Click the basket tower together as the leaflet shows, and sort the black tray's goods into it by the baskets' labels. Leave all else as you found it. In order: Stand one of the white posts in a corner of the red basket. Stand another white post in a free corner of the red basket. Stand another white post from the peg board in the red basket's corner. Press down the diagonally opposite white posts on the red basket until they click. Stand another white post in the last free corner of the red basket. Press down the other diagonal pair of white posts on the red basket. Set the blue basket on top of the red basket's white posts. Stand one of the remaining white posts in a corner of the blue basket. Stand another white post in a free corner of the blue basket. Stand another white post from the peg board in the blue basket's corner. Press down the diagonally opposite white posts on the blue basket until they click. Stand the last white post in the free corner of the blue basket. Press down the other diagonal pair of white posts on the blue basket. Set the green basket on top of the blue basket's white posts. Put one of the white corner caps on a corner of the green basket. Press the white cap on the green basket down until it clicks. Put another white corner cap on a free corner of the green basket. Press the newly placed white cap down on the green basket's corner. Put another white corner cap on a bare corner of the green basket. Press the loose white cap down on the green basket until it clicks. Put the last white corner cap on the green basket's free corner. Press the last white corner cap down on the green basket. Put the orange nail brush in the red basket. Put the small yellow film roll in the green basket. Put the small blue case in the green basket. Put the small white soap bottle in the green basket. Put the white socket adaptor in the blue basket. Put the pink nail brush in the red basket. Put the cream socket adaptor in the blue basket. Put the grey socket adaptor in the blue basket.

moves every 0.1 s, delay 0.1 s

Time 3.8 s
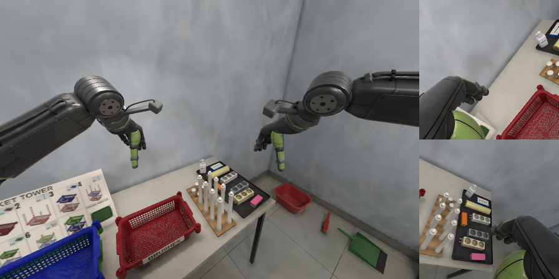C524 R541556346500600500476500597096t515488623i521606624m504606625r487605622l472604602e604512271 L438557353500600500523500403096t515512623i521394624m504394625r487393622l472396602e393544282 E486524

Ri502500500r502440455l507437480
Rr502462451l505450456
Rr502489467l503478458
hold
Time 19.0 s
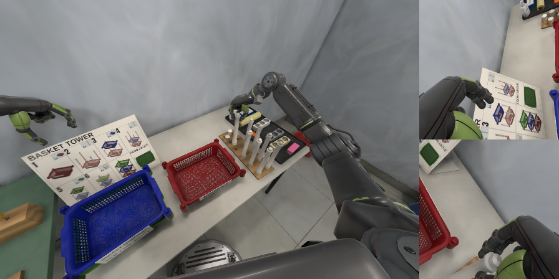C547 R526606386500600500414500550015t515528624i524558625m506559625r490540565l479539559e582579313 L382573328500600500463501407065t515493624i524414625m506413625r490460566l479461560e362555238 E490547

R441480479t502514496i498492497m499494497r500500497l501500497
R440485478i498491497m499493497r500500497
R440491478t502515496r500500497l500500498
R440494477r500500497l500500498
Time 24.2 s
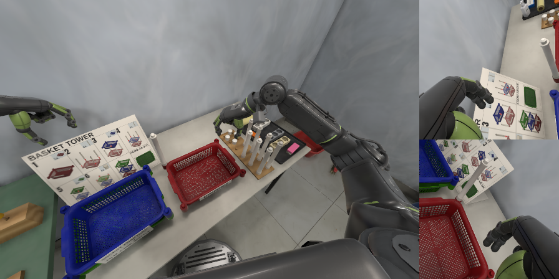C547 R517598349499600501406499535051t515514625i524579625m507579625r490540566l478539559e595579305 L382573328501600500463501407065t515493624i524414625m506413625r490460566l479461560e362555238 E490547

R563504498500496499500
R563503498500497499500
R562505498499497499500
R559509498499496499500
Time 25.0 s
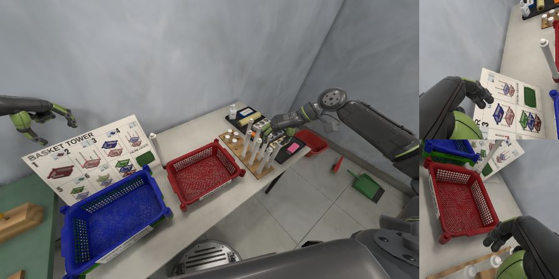C547 R563608348499600500403499526051t515514625i524579625m507579625r490540566l478539559e619569279 L382573329500600500463501407065t515493624i524414625m506413625r490460566l479461560e361555238 E490547

hold
hold
R500499499
hold
R500506500t500505500i500495500m500496500
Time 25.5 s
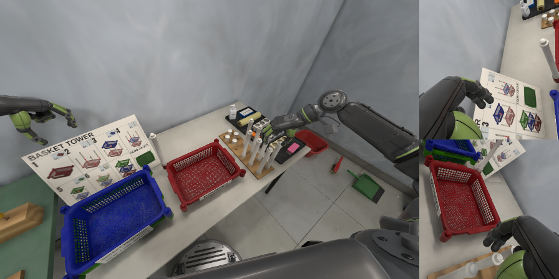C547 R563608348500600501403500526051t515514625i524579625m507579625r490540566l478539559e619569278 L382573328500600500463501407065t515493624i524414625m506413625r490460566l479461560e362555238 E490547

R500519502
R500527502t500505500i500495500m500496500
R500527501t500505500i500495500m500496500
R500525499500500500500t500505500i500495500m500496501
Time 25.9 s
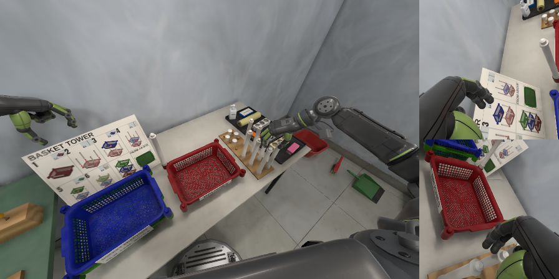C547 R563615349500600500403500526042t515518625i524575625m507576625r490540566l478539559e618572279 L382573328500600500463501407065t515493624i524414625m506413625r490460566l479461560e362555238 E490547

R500525498t500504500i500495500m500496501
R500519499t500505500i500495500m500495500
R501509500t500505500i500495500m500494500
Rt500505500i500495500m500494500
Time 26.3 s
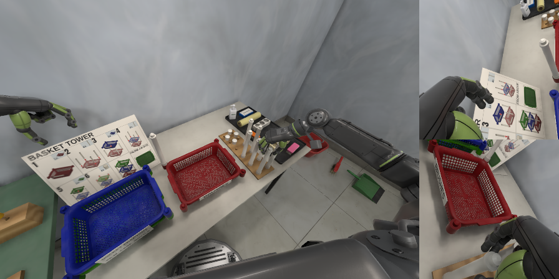C547 R563626349500600500403500526031t515523625i524569625m507571626r490540566l478539559e618575278 L382573328500600500463501407065t515493624i524414625m506413625r490460566l479461560e362555238 E490547

Rt500505500i500495500m500495500
Rt500505500i500495500m500494500
Rt500505500i500495500m500494500
Rt500506500i500495500m500494500
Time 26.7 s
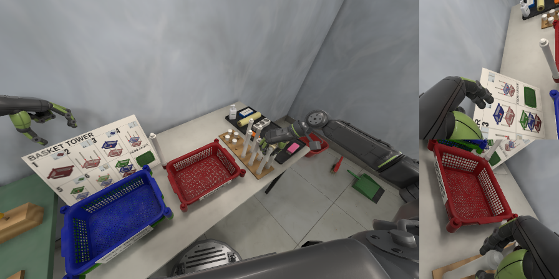C547 R563627349500600500403500526019t515529625i524562625m507563626r490540566l478539559e618575278 L382573328500600500463501407065t515493624i524414625m506413625r490460566l479461560e362555238 E490547

Rt500502499i500499499m500499499
R500494499t501511496i499496498m499496497r500500499l501500499
R500486499t502519493i498492497m499492496r500500497l501500497
R498476497t502524491i498489496m499489495
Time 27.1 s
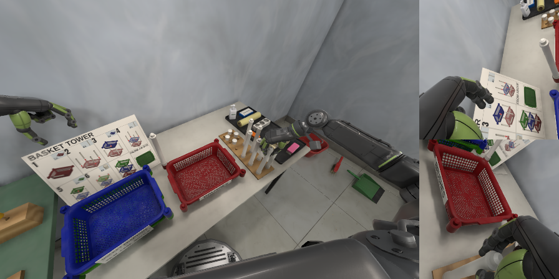C547 R563626349500600500403500526015t515531625i524561625m506561625r490540566l478539559e618575278 L382573328500600500463501407065t515493624i524414625m506413625r490460566l479461560e362555238 E490547

R494467494500499500500t502522492i498488496r500500497
R487461487r500500497l501501497
R477459479500498500500
R467461473500497500500r500500497
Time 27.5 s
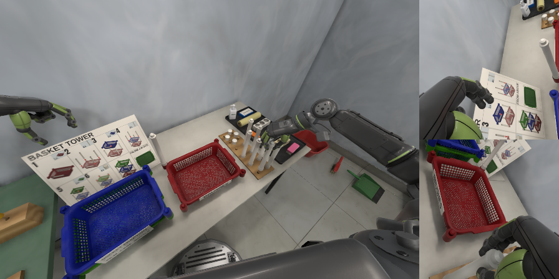C547 R560613347500600500403500525012t515533624i524560625m506560625r490540562l479539556e619571278 L382573328500600500463500407065t515493624i524414625m506413625r490460566l479461560e361555238 E490547

R461467469500497500500r500501497l500500498
R456474468500498500500
R453479469500498500500
R450485471499497500500r500501498l500501498
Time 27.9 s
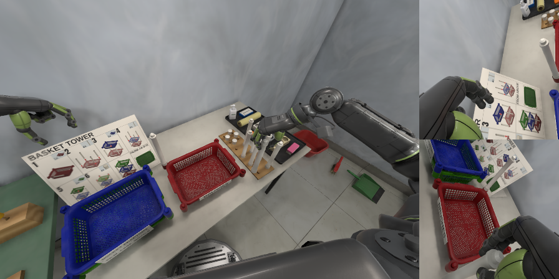C547 R543598334500600501402500521012t515533624i524560625m506560625r490541559l479540553e618570281 L382573328500600500463501407065t515493624i524414625m506413625r490460566l479461560e362555238 E490547

R448491474499497500500e476512533
R446495476500498501500e468513536
R444498478500498501500r499501499l500501499e461516538
R444501478500497500500
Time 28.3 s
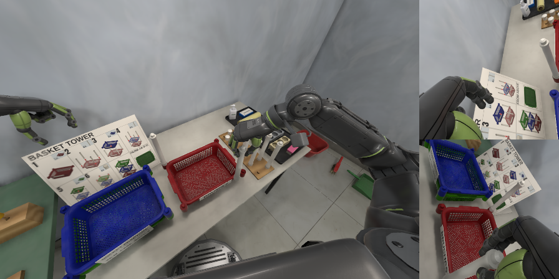C547 R519594323500600500401500517012t515533624i524560625m506560625r490541557l478541551e607575295 L382573329500600500463501407065t515493624i524414625m506413625r490460566l479461560e362555238 E490547

R444500479500497500500
R444499479500498501500
R445498478500498501500
R448498478500497501500
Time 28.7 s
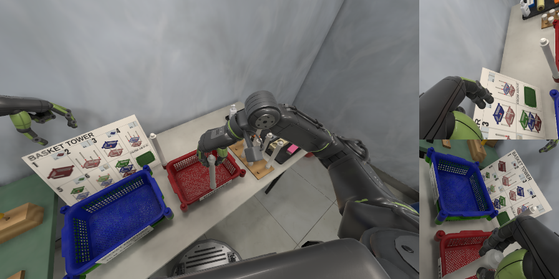C547 R494595314501600500401501513012t515533624i524560625m506560625r490542556l478542551e585581311 L382573328500600500463500407065t515493624i524414625m506413625r490460566l479461560e362555238 E490547

R452499479500497501500
R460502482
R469505485
R481505490500499501500
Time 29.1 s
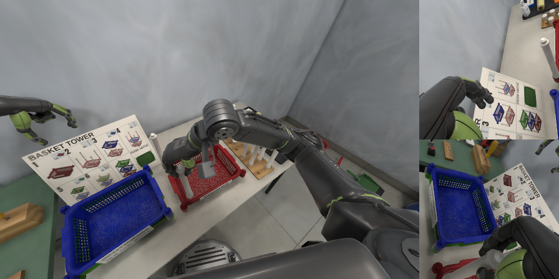C547 R473595305501600499400501509012t515533624i524560625m506560625r490542556l478542551e562581319 L382573328501600500463501407065t515493624i524414625m506413625r490460566l479461560e362555238 E490547

R492502495
Rt501521493r500501499
hold
hold
